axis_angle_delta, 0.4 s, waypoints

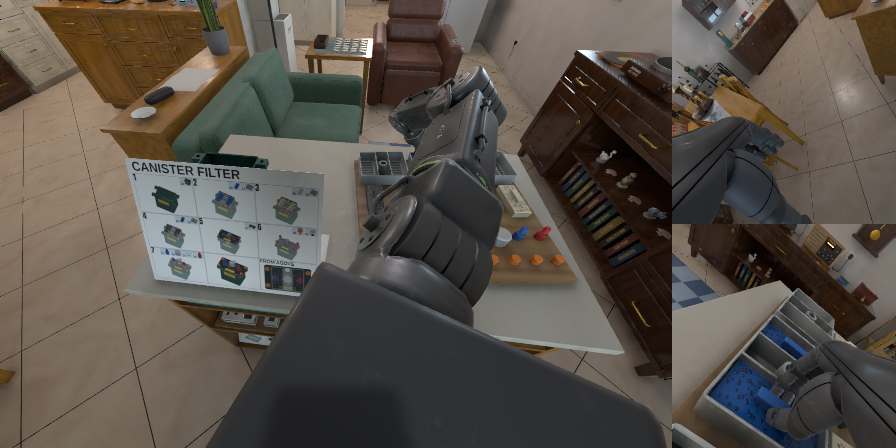R 134 -802 883, 2 -8 -100, -90 -44 1, 7, tips 12 29 104, 19 48 105, 5 49 105, -8 36 47, -19 36 43. L 514 242 1244, 0 0 -100, -100 0 0, 81, tips 13 10 103, 18 -89 104, 3 -90 105, -11 -90 102, -24 -88 86. Base. Head -63 52. Camera 86 -69 1404, 28 -55 -78, -89 -45 0

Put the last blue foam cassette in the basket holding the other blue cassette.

right position: 0.0 0.0 -0.5; rotation: -0.97 -0.08 0.23 0.1; gripper: 0.0; thumb: 0.2 1.7 -0.6; index: -0.2 -1.0 -0.4; middle: 0.0 -0.8 -0.4; ring: 0.0 0.0 0.0; little: 0.0 0.0 0.0
left position: 0.0 0.0 0.0
head: 0.1 0.0
